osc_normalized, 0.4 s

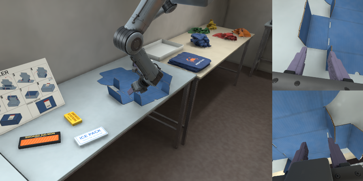R 343 -187 106, -30 16 -94, -47 -88 0, 50. L 237 150 113, 57 -30 -76, -46 -89 0, 50. Base. Camera -240 1241 818, 34 -79 -51, -91 -42 5

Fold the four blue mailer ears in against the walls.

[-0.003, -0.004, -0.023, 0.000, 0.000, 0.000, -0.06, 0.023, -0.023, -0.035, -0.039, -0.075, 0.002, -0.07, 0.000, 0.000, 0.000]
